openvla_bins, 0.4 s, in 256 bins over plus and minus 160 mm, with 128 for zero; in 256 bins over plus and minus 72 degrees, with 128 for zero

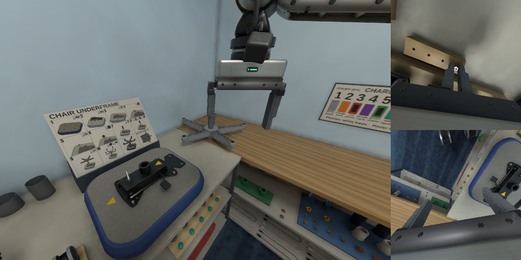R 95 -16 285, 0 89 46, -100 -1 3, 110. L -511 409 318, 0 89 46, 50 -40 77, 9. Base. Head 2 27. Camera 547, 0 -89 -46

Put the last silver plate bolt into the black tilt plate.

128 128 128 128 128 128 255 150 78 150 127 122 125 0 128 128 128 128 128
